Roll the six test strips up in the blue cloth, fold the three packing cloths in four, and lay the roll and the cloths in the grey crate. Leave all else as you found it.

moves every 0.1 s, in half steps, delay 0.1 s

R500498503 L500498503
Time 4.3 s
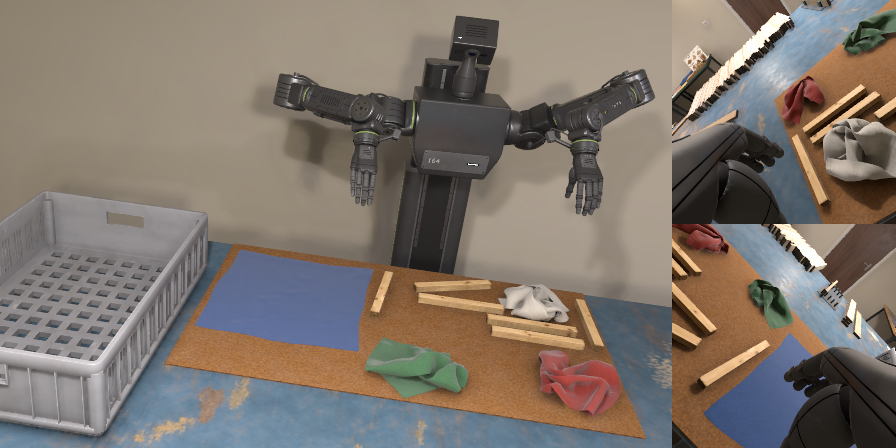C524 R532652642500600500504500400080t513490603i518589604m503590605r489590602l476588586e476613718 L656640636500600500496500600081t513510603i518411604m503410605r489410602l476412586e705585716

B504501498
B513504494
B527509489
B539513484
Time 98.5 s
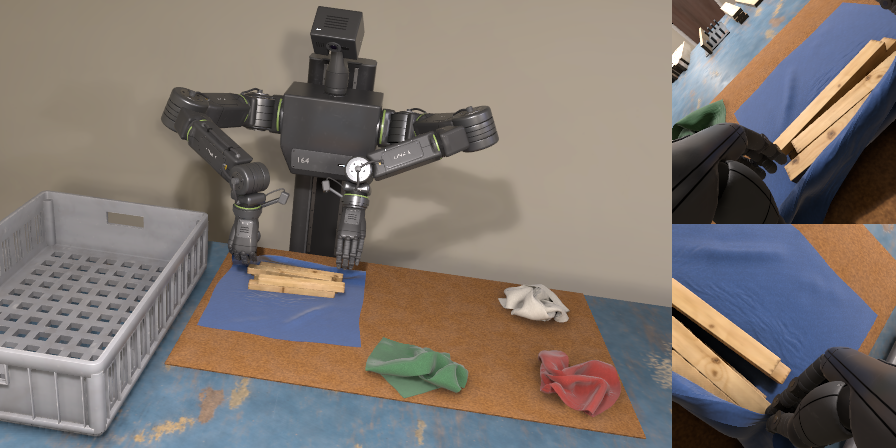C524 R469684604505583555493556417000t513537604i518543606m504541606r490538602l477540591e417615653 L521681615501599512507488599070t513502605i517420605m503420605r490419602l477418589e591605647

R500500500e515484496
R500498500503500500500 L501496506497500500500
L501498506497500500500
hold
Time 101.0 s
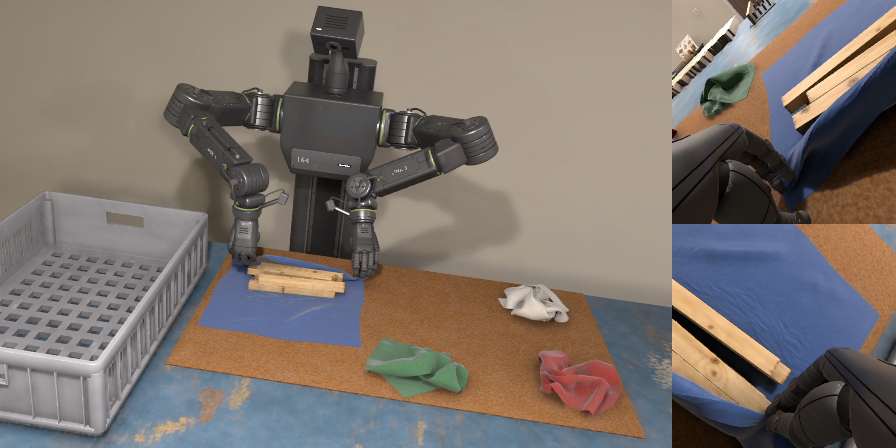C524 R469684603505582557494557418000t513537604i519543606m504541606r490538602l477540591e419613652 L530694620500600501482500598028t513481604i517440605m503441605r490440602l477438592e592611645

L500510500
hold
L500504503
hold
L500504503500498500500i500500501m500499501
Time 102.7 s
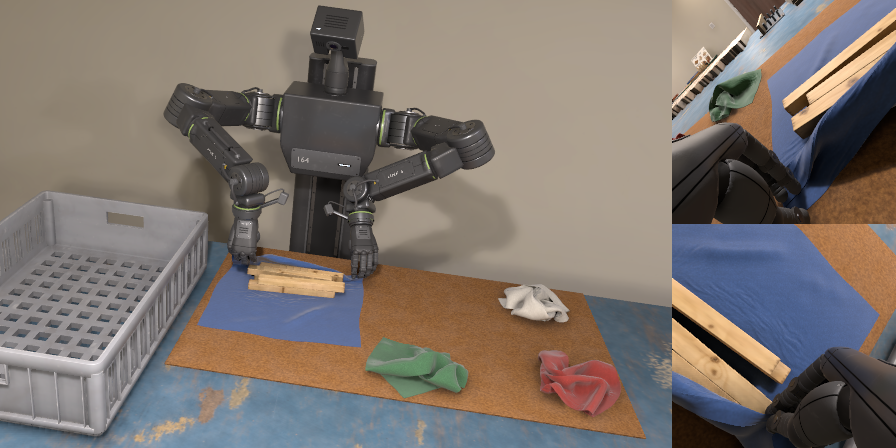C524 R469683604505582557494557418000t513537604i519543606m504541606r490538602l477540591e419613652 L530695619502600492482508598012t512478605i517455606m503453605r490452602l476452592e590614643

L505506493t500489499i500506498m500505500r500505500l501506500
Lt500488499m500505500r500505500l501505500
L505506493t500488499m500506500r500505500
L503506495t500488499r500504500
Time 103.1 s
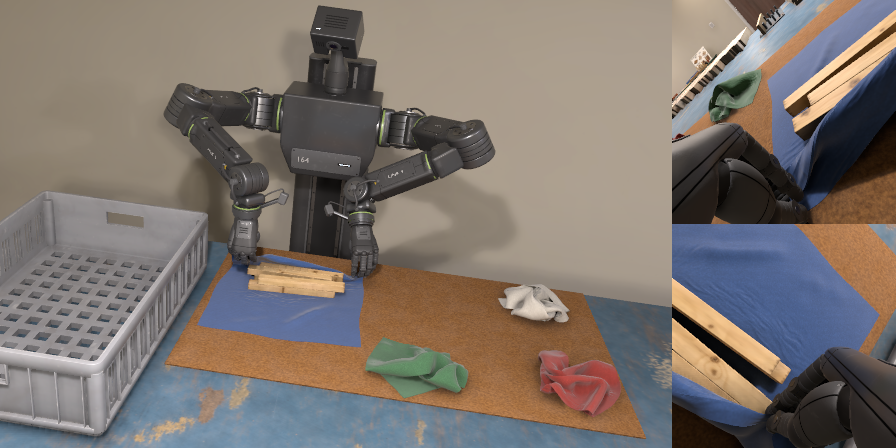C524 R469684604505582557494557418000t513537604i519543606m504541606r490538602l477540591e419613652 L530695618502600492482508598001t512474606i517462604m503459606r490458603l477459592e590614643

L503506495t500488498
L503506495t501488498i500498501
L503506495t501488497i500501500m500502499
L503506495t502484494i499504498m501503498
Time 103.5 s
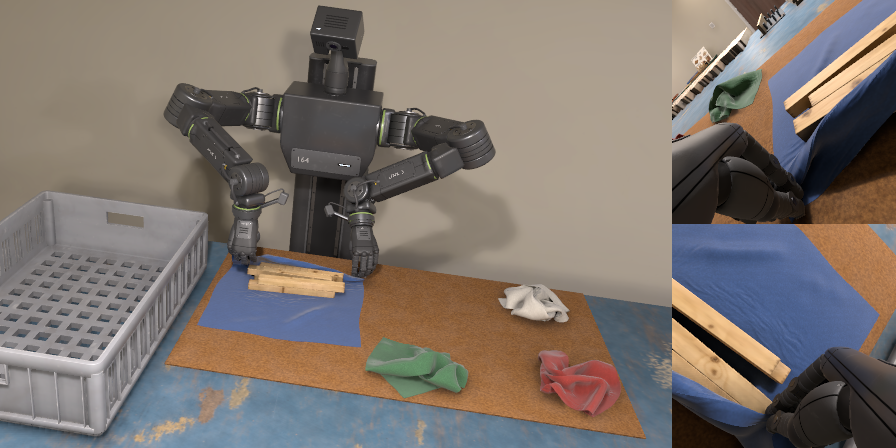C524 R469684604505582557494557418000t513537604i519543606m504541606r490538602l477540591e419613652 L530695617502600492482508598000t512468606i518460605m503462606r490461603l477460592e590614643

Lt502483494i499506498
hold
hold
Lt502486495
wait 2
L500494500502504501500
L500486500504506501500
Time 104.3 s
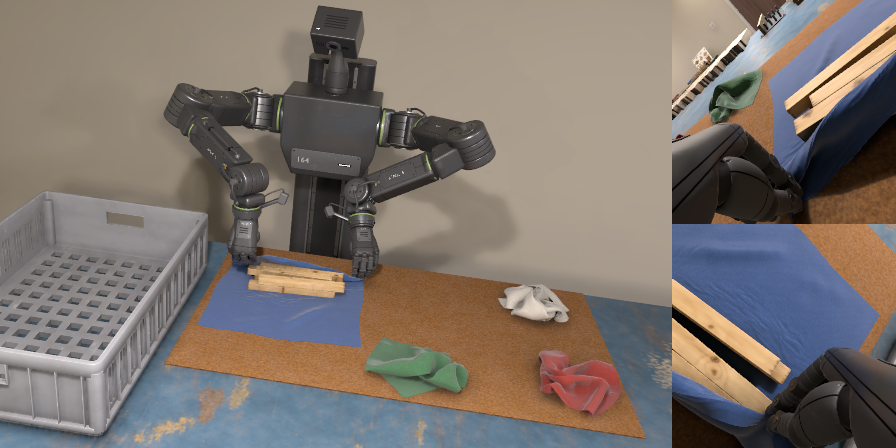C524 R469683604505582557494557418000t513537604i519543606m504541606r490538602l477540591e419613652 L531695617502600492482508598000t512465605i517459605m504462605r490462602l477460592e590614643

L500476500506508502500e511476513
L500468503507508500500
L499466504507508500500
L500466503507508500500
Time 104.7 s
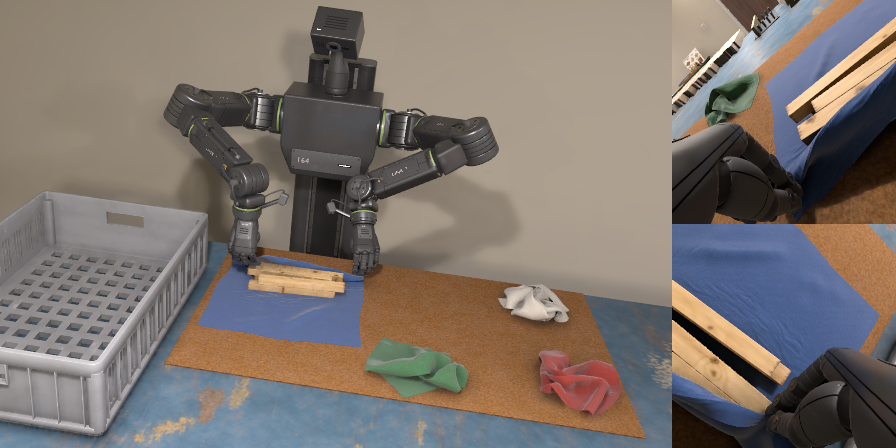C524 R469684603505582557494557418000t513537604i519543606m504541606r490538602l477540591e419613652 L531692616501600495486505599000t512465605i517459605m504462606r490462602l477460592e592611645

L499472502506506502500
L499476502506506502500
hold
Lt501498499i500499500m500496500r500496500l500496500
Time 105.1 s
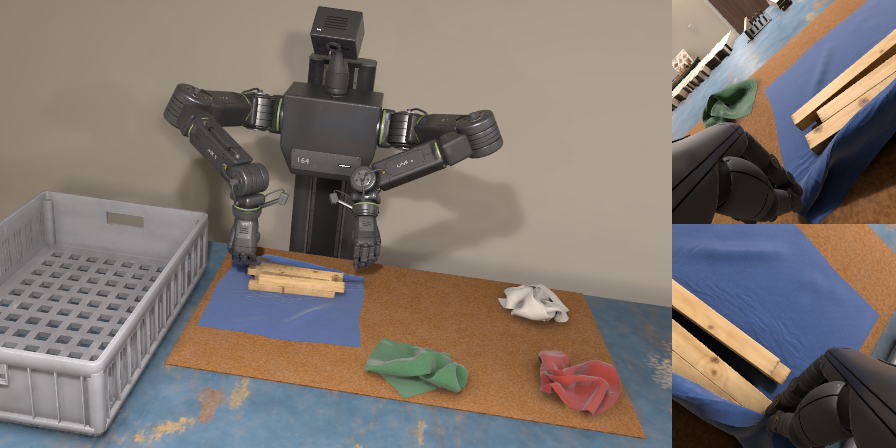C524 R469684603505582557494557418000t513537604i519543606m504541606r490538602l477540591e419613652 L530687617500600499490501599000t512465605i517459605m504462606r490462602l477460592e594607648

Lt500499499m499496500
Lt500498499l500497500
Lt500495498i500502499m500500499
Lt501494498i500503499
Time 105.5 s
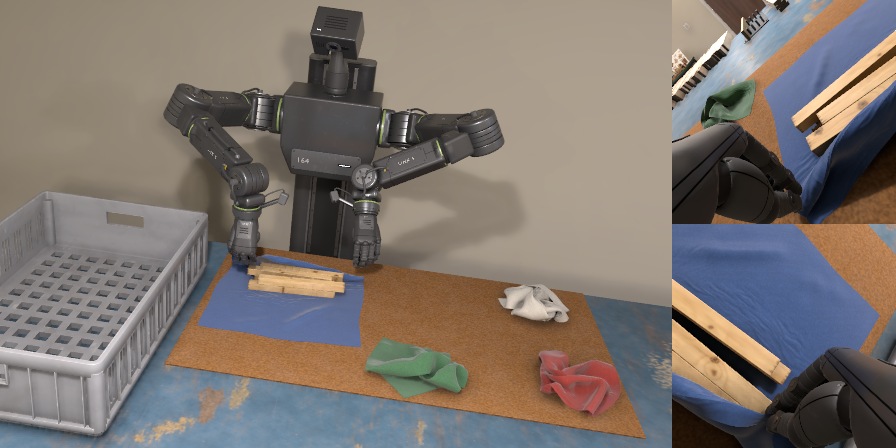C524 R469684603505582557494557418000t513537604i519543606m504541606r490538602l477540591e419613652 L530686617500600500490500600000t512465605i518457606m503458605r490458602l477456592e595607648

Lt501494498
Lt502502499i499498500m500498500r500498500l500498500
Ll499496501
Lt501503500i499497501m501498500r500497501l499496501
Lt500506500i499495501m500495502r500495502l499496501
Lt499505501i500495501m500495502r500495502l499496501
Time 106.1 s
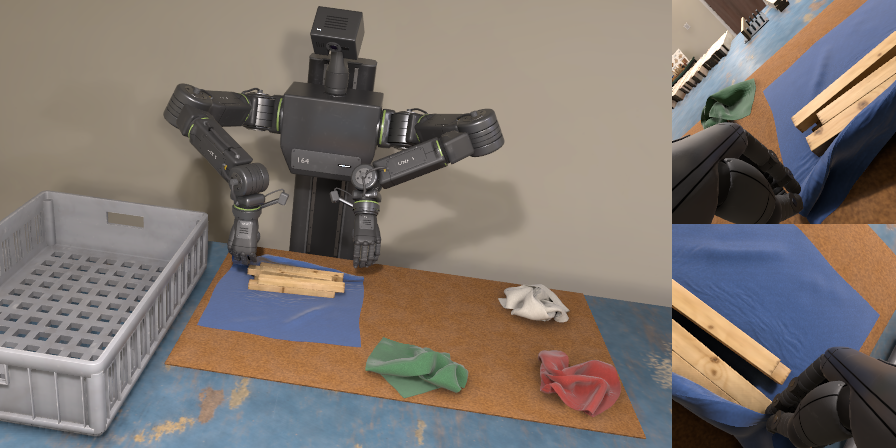C524 R469684603505582557494557418000t513537604i519543606m504541606r490538602l477540591e419613652 L530686617500600500490500600000t513466604i517455606m504457605r490456603l476453593e595607648

Lm500495502r501495502l499496501
Li501495501m500495502r501495501l499496501
Li501495501m500495502r500495501l500495500
Li500495501m500495502r500495501l500495500
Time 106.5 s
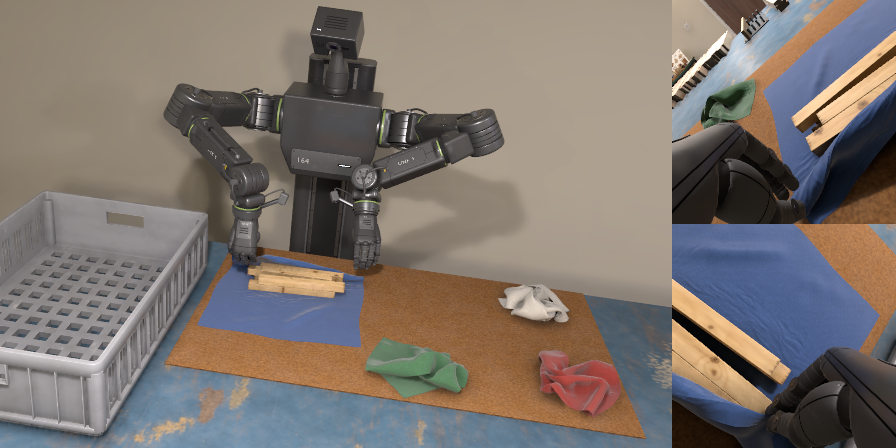C524 R469684603505582557494557418000t513537604i519543606m504541606r490538602l477540591e419613652 L530686617500600500490500600009t512471605i517449607m504450607r490449605l475448594e595607648

Li500495501m500495502r500495501l500495500
Li500495501m500495502r500495501l500495500
Lm500495501r500495501l500495500
Li500498500m500495501r500495501l500495500
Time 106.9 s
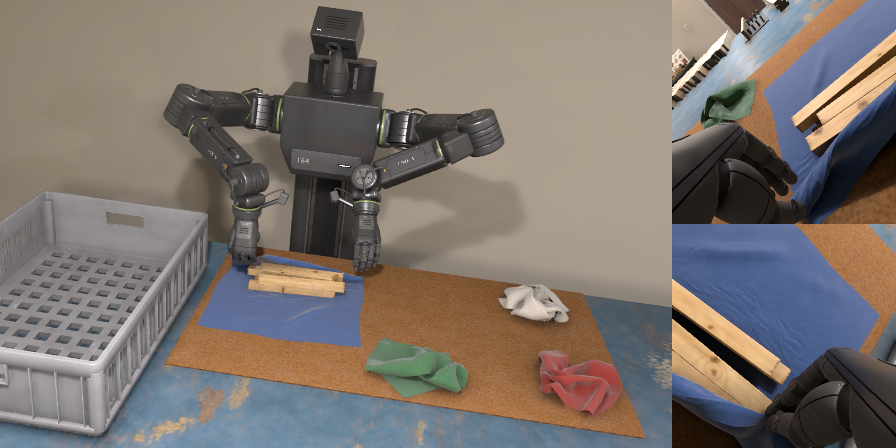C524 R469684603505582557494557418000t513537604i519543606m504541606r490538602l477540591e419613652 L530686617500600500490500600016t512472605i517442608m504444610r490443606l475442594e595607648

Li500498500m500495501r500495501l500495500
L496496502500502500500i501492500m500482502r499482500l501486497
L487494505497506500500i501490500m500482501r498482499
L471492509494512501500i501490500m500481500r498482498l501488497
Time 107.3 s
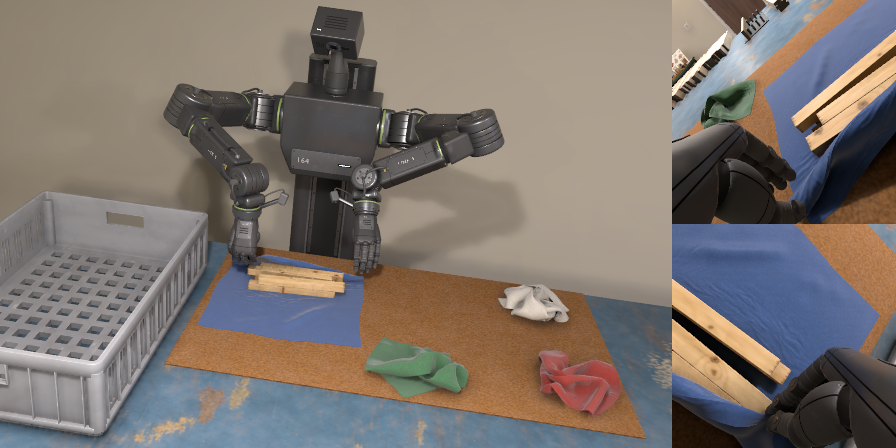C524 R469684603505582557494557418000t513537604i519543606m504541606r490538602l477540591e419613652 L530686617500600500491500600023t512472605i518438609m504435612r490434608l475433594e595607648

L455488515493518500500i501490499m500481498r498482496l498489496
L444486517491522499500i500492499m500481496r499483495l498490496e461490482
L438484518490524500500i500492499m500482495r499483493l499495497e458488483
L441486517490524500500i500492499m500483493r499485493l499495497e460490484
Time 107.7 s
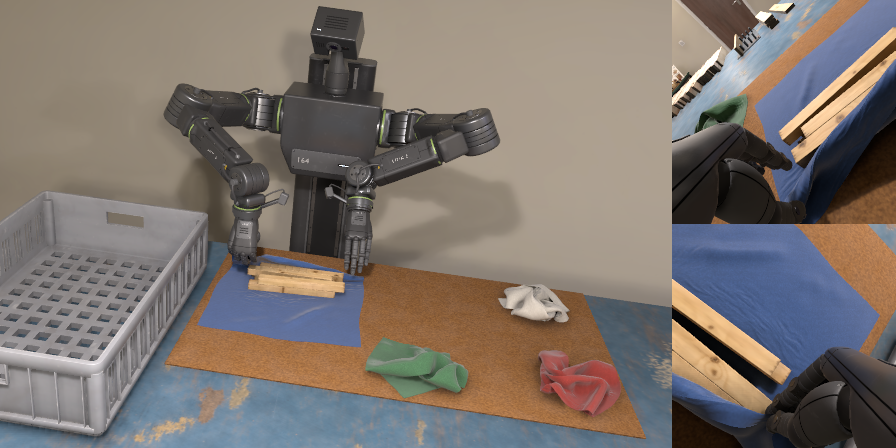C524 R469684603505582557494557418000t513537604i519543606m504541606r490538602l477540591e419613652 L524685618500600496500504600041t512472605i519426608m504409611r488409604l475419589e591606646

L450488516492522501500i501493498m500485492r499486492l498494496e469494488
L459488513494518501500i501493498m500489493r499489492l497491494
L469492510494512501500i501490497m500489492l497491494
L478494507496508502500i501489496m500488491r499494495l497491493
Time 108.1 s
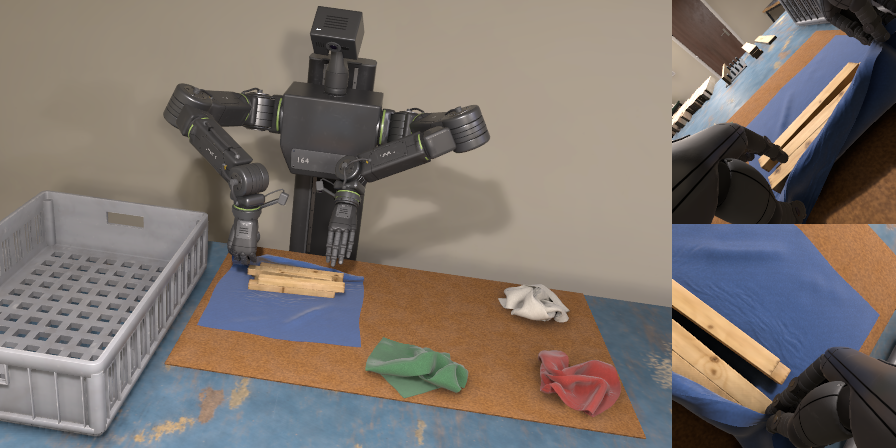C524 R469684603505582557494557418000t513537604i519543606m504541606r490538602l477540591e419613652 L515683621499600491513509599056t512472605i519417606m503389602r486391595l473410584e585604644

Li501490496m500489490r499494495l497492493
Li500491496m500491491r499494495l498494494
L500498503i501490495m500494494r500495494l498495494
Li501492495m500494494r500495494
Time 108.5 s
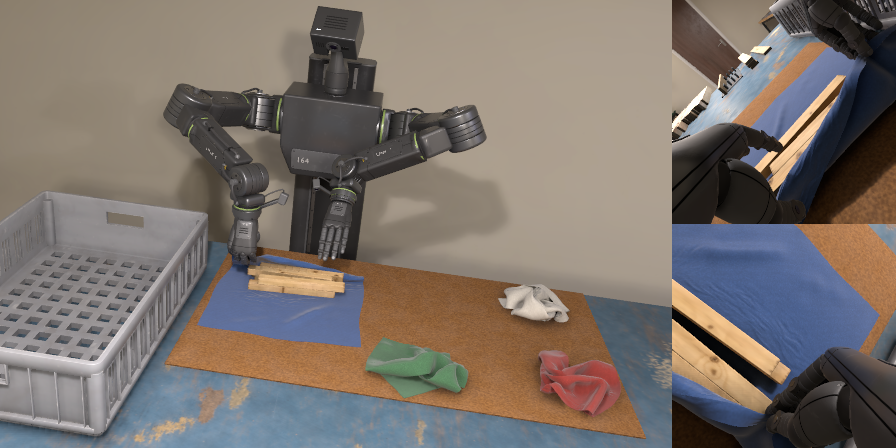C524 R469684603505582557494557418000t513537604i519543606m504541606r490538602l477540591e419613652 L512682621498599490516511598068t512471605i520404601m503377592r486385590l469400576e583604643

Li501494496m500494494r500495494
Li500494496r499495494
Lr499495494
Li500494496m500499498r499495494
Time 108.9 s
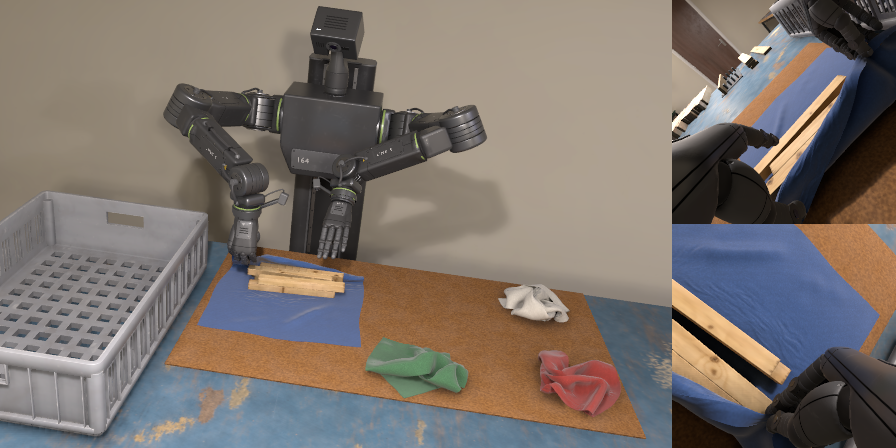C524 R469684603505582557494557418000t513537604i519543606m504541606r490538602l477540591e419613652 L512682621498599490516510598075t512472605i521397598m503371586r486382586l468397572e583604643

Li501494495r500495494
Li501494495m500498497r500496495
Lt501500500i501494495r500498497
Li500494495
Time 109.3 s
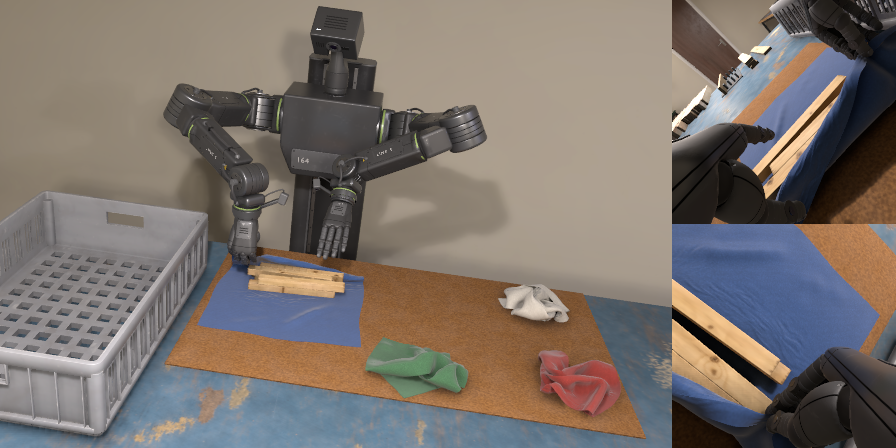C524 R469684603505582557494557418000t513537604i519543606m504541606r490538602l477540591e419613652 L512682621498599490516510598078t512472605i521391593m503372587r485378582l468397572e583604643

Li500495495
Lt501500500i500495494r500498497
Li501495494
Li501495494
Lt501500500i501495494
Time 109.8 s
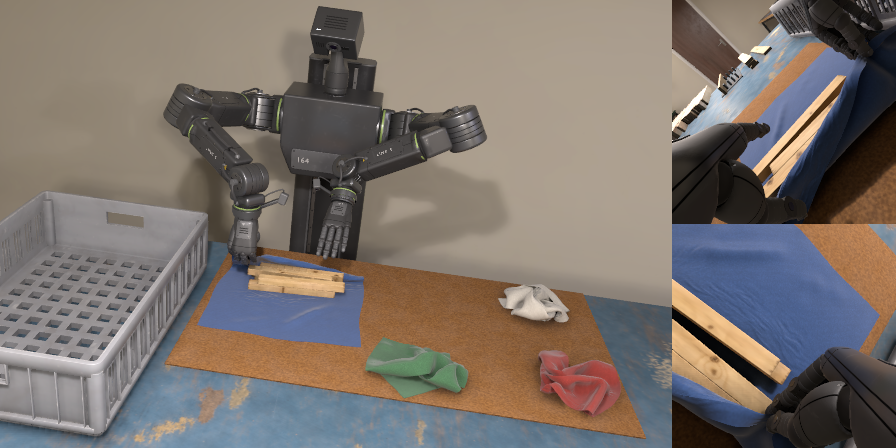C524 R469684603505582557494557418000t513537604i519543606m504541606r490538602l477540591e419613652 L512682621498599490516510598081t514472605i522384587m503372587r485379583l468397572e583604643

Li501495494
Li501495494
L499504502498502499500t501500500
L494512501496502499500i500498497
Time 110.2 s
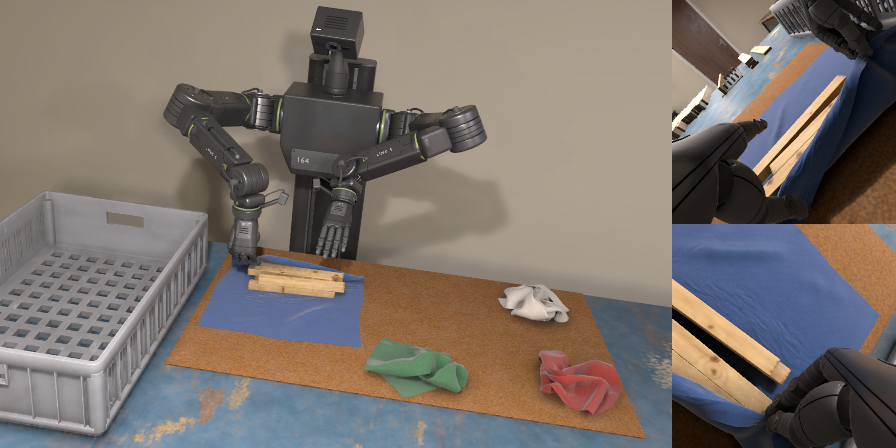C524 R469684603505582557494557418000t513537604i519543606m504541606r490538602l477540591e419613652 L512682621498599490516510598081t514472605i523380582m503372587r485379583l468397572e583604643

L490522500492502501500
L487528501489504502500
L486532502488504504500
L485534504488504504500t500501500
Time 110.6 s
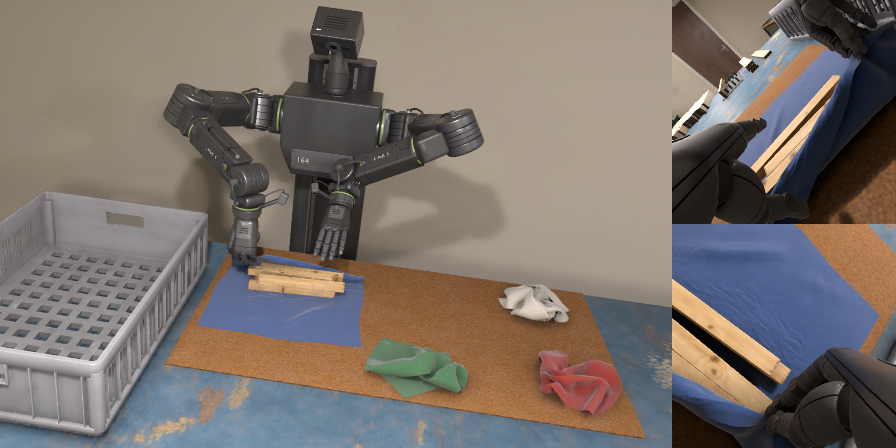C524 R469684603505582557494557418000t513537604i519543606m504541606r490538602l477540591e419613652 L511685621498599486517514597081t515472605i522380582m503372587r485379583l468397572e581607642

L484534501488504504500e474530484
L484534501487504501500
L486530495489504502500
L488524486492504501500
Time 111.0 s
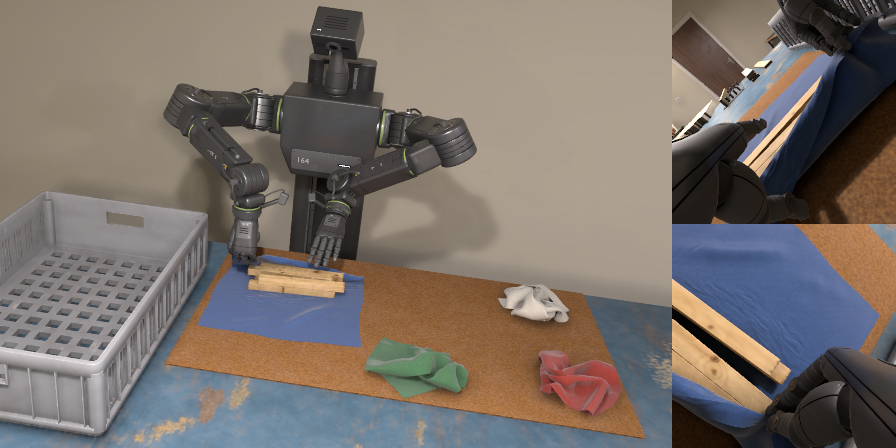C524 R469684603505582557494557418000t513537604i519543606m504541606r490538602l477540591e419613652 L508691621496598479520521596081t515473605i522380583m503372587r485379583l468397572e577613639

L491516474493502503500
L495508469
L497500466
L501496467
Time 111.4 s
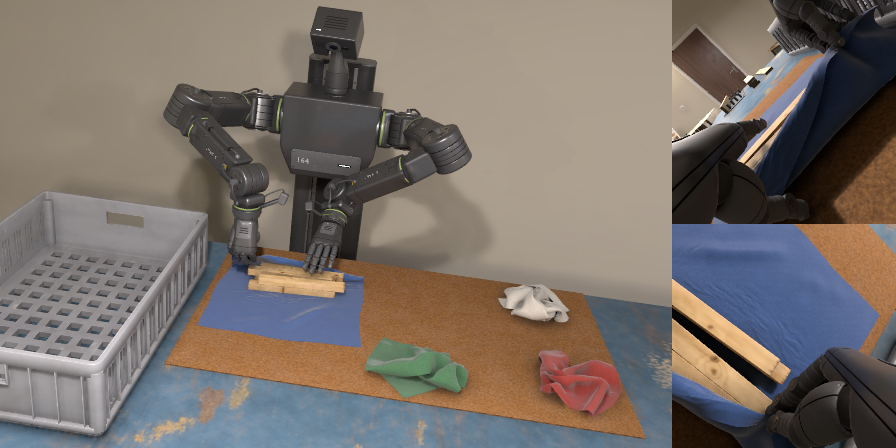C524 R469684603505582557494557418000t513537604i519543606m504541606r490538602l477540591e419613652 L506695617495597475521526594081t515473605i522380583m503372587r485379583l468397572e575616638

L508490469t501502500e507488505
L516484477t501501501
L525478486t500500501
L529476494t499499500
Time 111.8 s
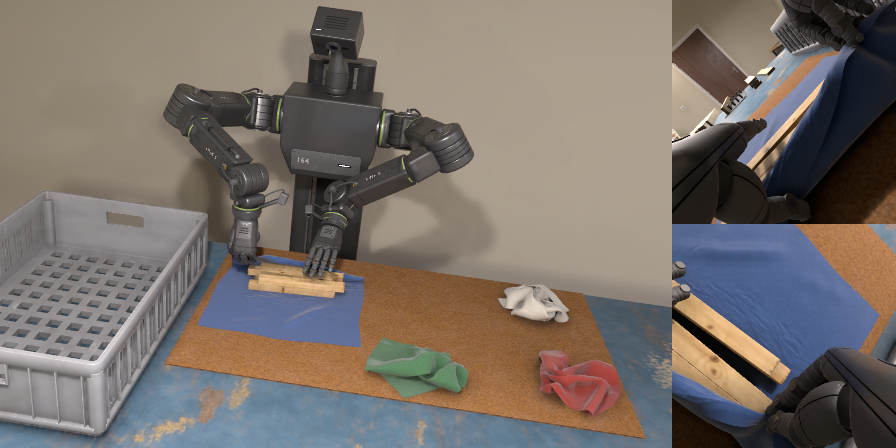C524 R469684603505582557494557418000t513537604i519543606m504541606r490538602l477540591e419613652 L507693611494597475521526594081t516474605i522380582m503372587r485379583l468397572e577615638

L527478497t497498500
L523482499
L516486499t499500500
Lt499500500
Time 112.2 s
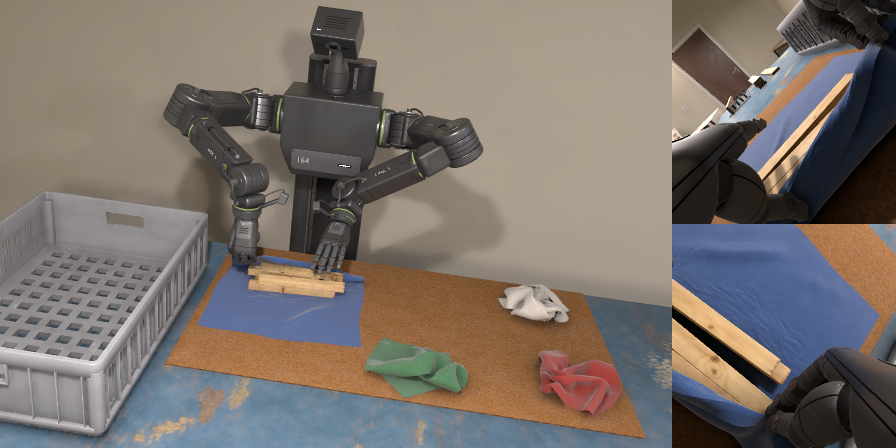C524 R469684603505582557494557418000t513537604i519543606m504541606r490538602l477540591e419613652 L511690610494597475521526594081t513473606i522380582m503371586r485378582l468397572e582612641

hold
Lt501500500
L500498503t501501500
Lt500503500i500498497
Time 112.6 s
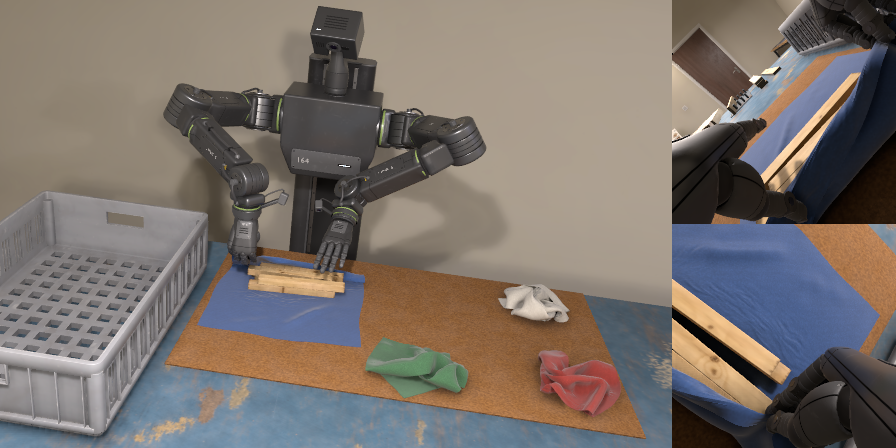C524 R469684603505582557494557418000t513537604i519543606m504541606r490538602l477540591e419613652 L512689610494597475521526594081t513473606i522380582m503371586r485378582l468397572e583611641

Lt499504501
Lt498504501
Lt498504501
Lt498505500
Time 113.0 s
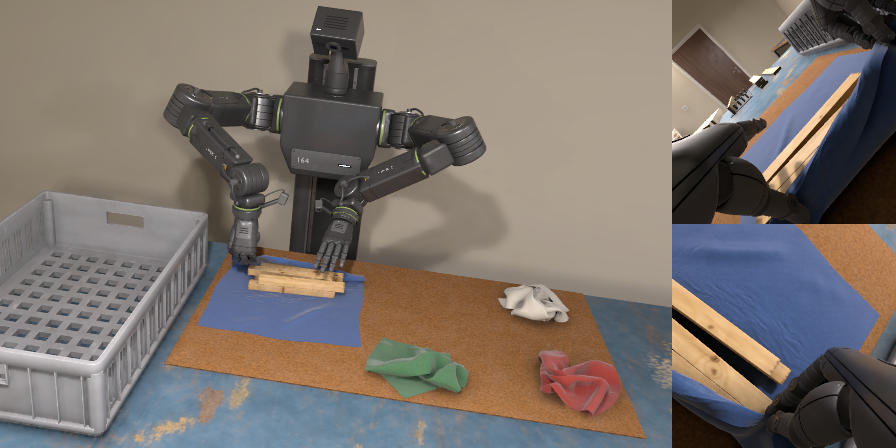C524 R469684603505582557494557418000t513537604i519543606m504541606r490538602l477540591e419613652 L512689610494597475521526594081t513477606i522380582m503371586r485378582l468397572e583611641

Lt499502500
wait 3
L500500503
L506498509
L514498518
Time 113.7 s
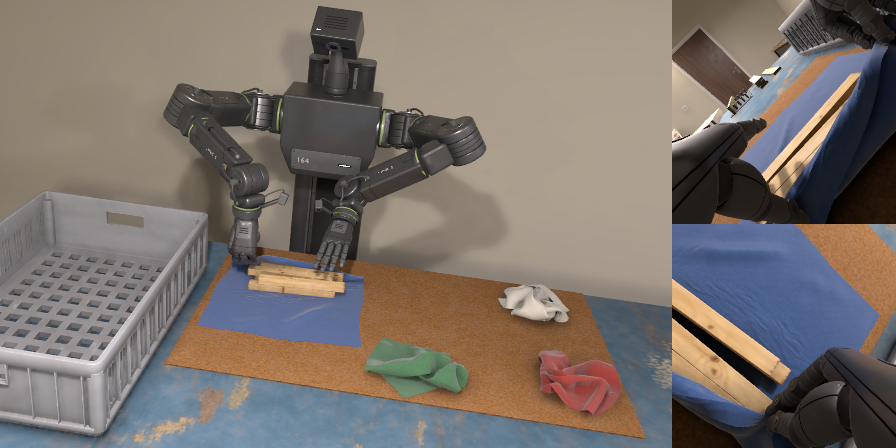C524 R469684603505582557494557418000t513537604i519543606m504541606r490538602l477540591e419613652 L512689610494597475521526594081t511480607i522380582m503371586r485378582l468397572e583611641

L522496528
L526496533e517494510
L530496534500502500500e527494514
L534498529500506500500
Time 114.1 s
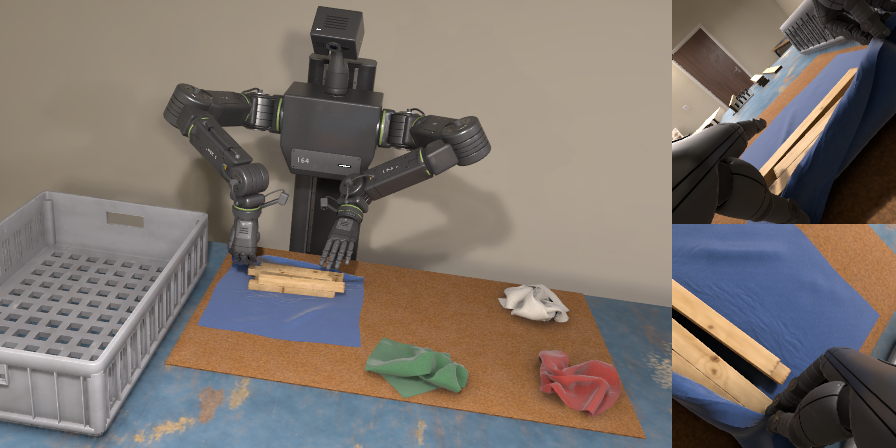C524 R469684603505582557494557418000t513537604i519543606m504541606r490538602l477540591e419613652 L516689614494597475521526594081t511480607i522380582m503371586r485378581l468397572e586611643

L539504521501510498500e556514525
L544506511501514498500e570526532
L544510507501514498500e577538537
L544514504500514500500e576546542
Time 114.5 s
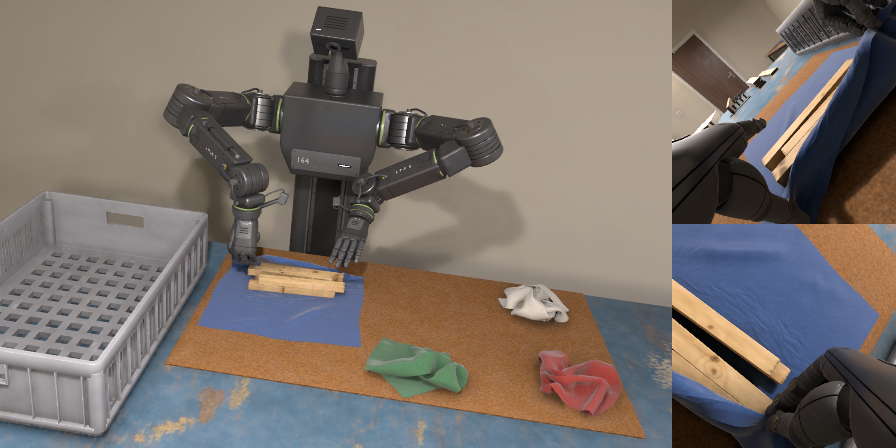C524 R469684603505582557494557418000t513537604i519543606m504541606r490538602l477540591e419613652 L523689617493597475527526593081t511480607i522380582m503371586r485377581l468397572e595612646

L532520503500510500500e556548532
L520526502e541548522
L507526500500504500500e522544511
L503522500e511536505
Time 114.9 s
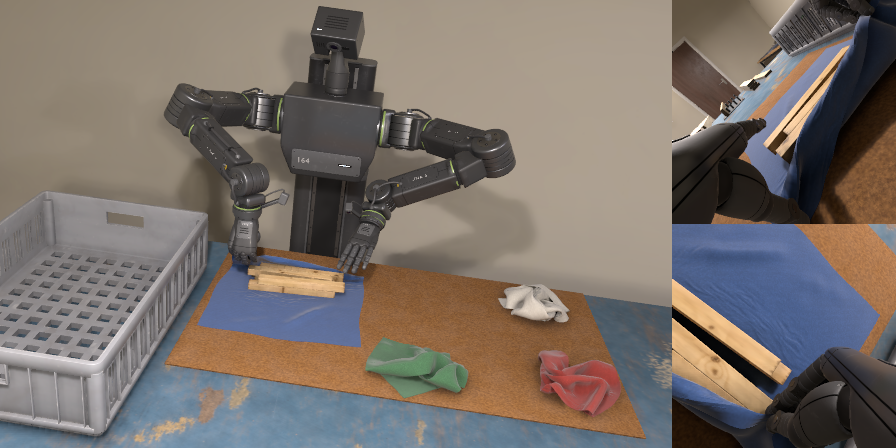C524 R469684603505582557494557418000t513537604i519543606m504541606r490538602l477540591e419613652 L528693617492597476532525591081t511480607i522379582m503371585r485377581l468397572e606620652

hold
L502508501t500505500
L500508500t501506500
hold
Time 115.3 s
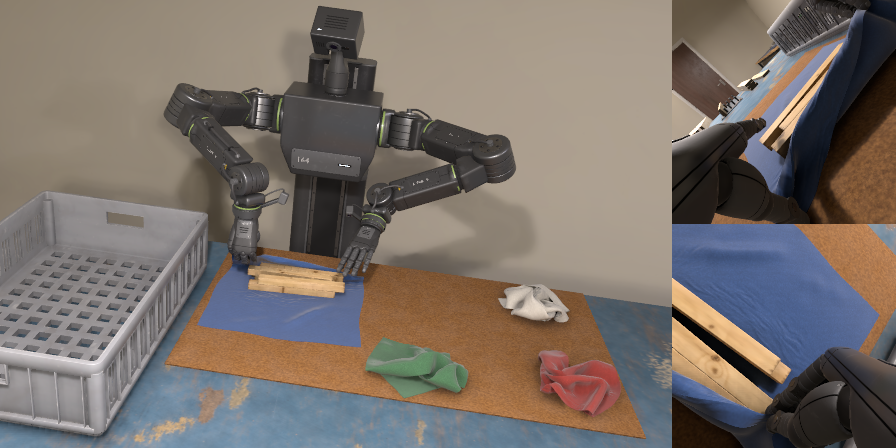C524 R469683604505582557494557418000t513537604i519543606m504541606r490538602l477540591e419613652 L528694617492597476533525591081t511480607i522379582m503370585r485377581l468397572e607624653

hold
R500496510492500501500 L500506507t501505500
R502492521482500502500 L502504514500500500500m500499499e507514505
R501488530473500503500 L503504520503502500500e515518510
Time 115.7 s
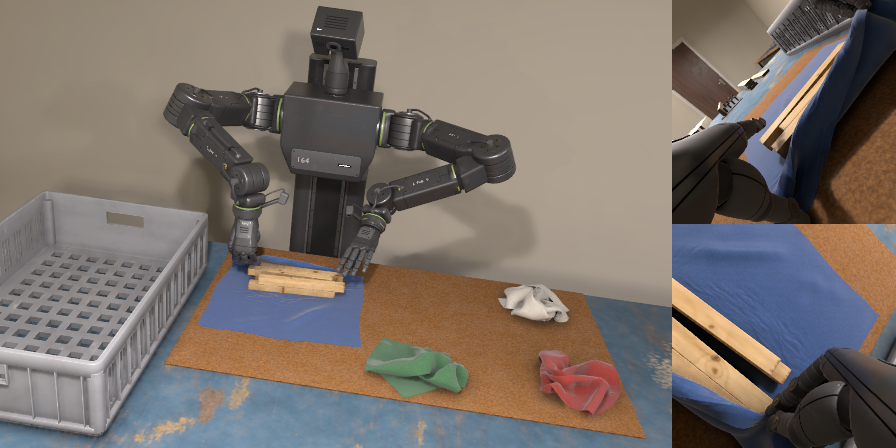C524 R469683604505583555493555417000t513537604i519543606m504541606r490538602l477540591e419613653 L528694617492597476533525591081t511480607i522379581m503370585r485377581l468397572e607624653

R502486536469500502500 L504504525504504498500e512518511
R502490538469500502500 L503504527506504499500e509510509
R502494538472500502500 L503504527506504499500t501507500m500501500e511504508
R503500537474500502500 L504504525507504497500t501506500e509508509
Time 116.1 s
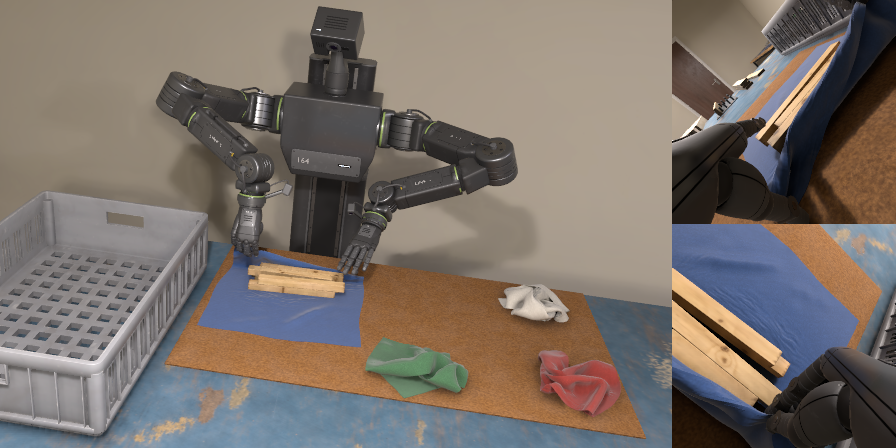C524 R469682609503592539492539408000t513537604i519543606m504541606r490538602l477540591e413607657 L529694621492597479535523591081t511478607i522379581m503370584r485377581l468397572e610626655

R503504537477500501500 L504504525507506497500m500501501e510506510
R503510537479500502500 L506504526507506497500t501506500e509510511
R503510534482500502500 L506504526507504497500t501506500e514512512
R503512534482500502500 L504504525507504497500
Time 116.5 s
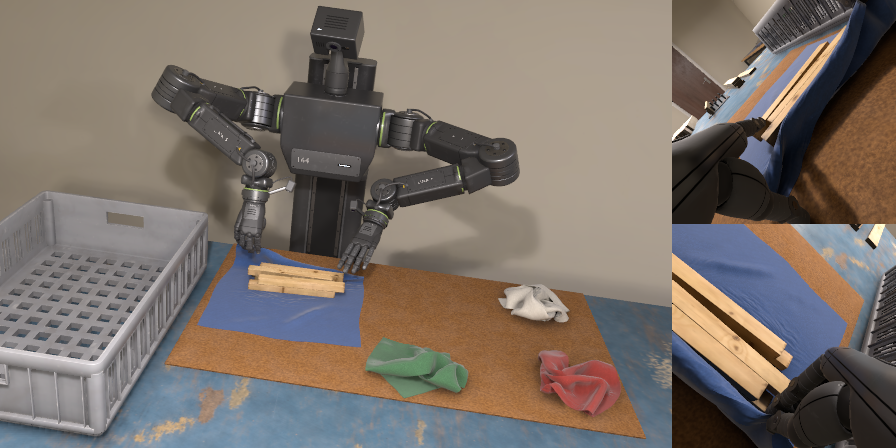C524 R469683615502597526492526404000t513536604i518543606m504541606r490538602l477540591e410605661 L530694625493598483538519591081t512478607i522379581m503371585r485377581l468397572e612627657

R501512533483500500500 L504504525507504497500t501505500i500499499
R501512530484500501500 L502504521507504497500
R503510524487500501500 L503504517504504498500
R501506516 L502504511
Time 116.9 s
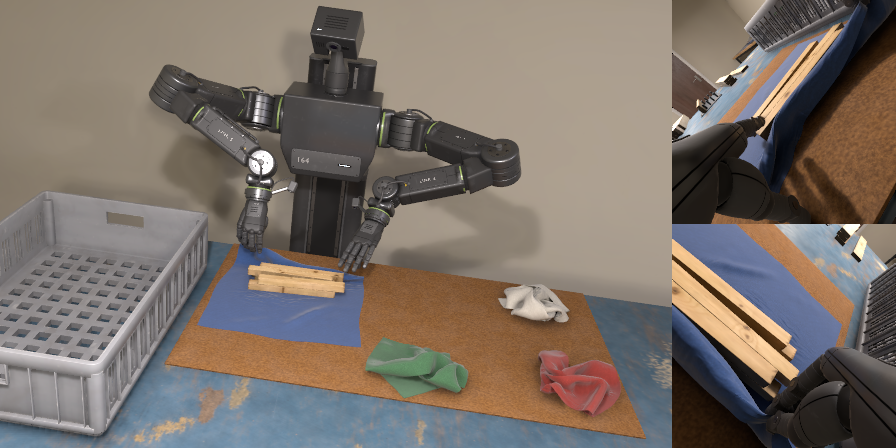C524 R470685619502599516492516402000t513536604i518543606m504541606r490538602l477540591e408605662 L530695628494599486540515590081t513478607i522378580m503371586r485377581l468397572e613628659

R501502508 Li500501500
hold
Lt501506500i500501501
hold
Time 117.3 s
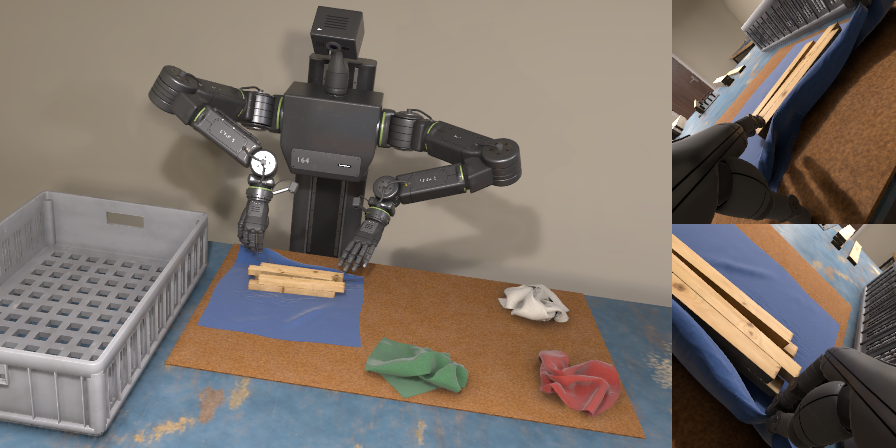C524 R470686621501599514492514401000t513536604i518543606m504541606r490538602l477540591e407605662 L531695629495599487541514590081t513478607i522379581m503371586r485377581l468397572e614627659

Lt500504498i495514512m500518514r503519515l507500500
R500500503 L499500504502498501500i495519516m500548520r504540521l508504505
L499496504503498500500i496520515m500547516r503539517l507507508
R499502504 L500488503503496500500t499502499i499516510r502521506l503508508
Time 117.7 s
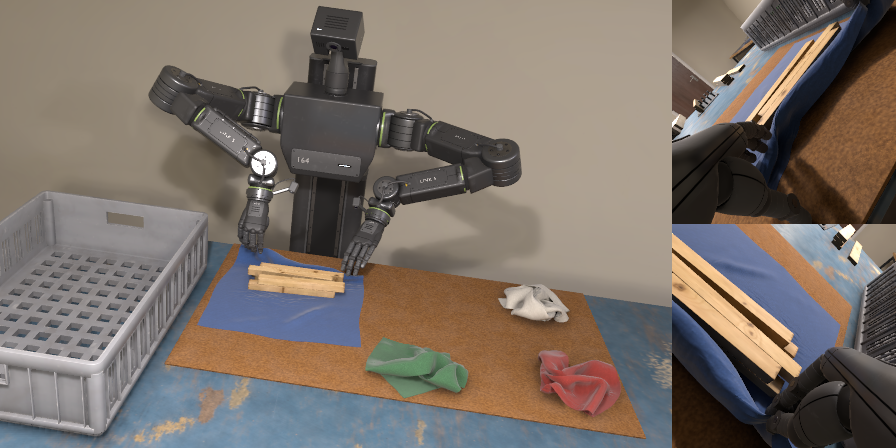C524 R470686621501599514492514401000t513536604i518543606m504541606r490538602l477540591e407605662 L531695629494599488541514590069t513480605i518394594m503403604r489406600l474399574e614628659

R499502504497500500500 L499482502504496498500i500515509m500511500r501507501l501510508
R499504504 L500478500504494498500i500512507m500509500r500507500l501510508
R501502506 L500474500507492497500t499513500i500512504m500512500r500512500l500510507
R500504507497500500500 L500474500508490496500t500524499i500512502m500512500r500512500l500509505
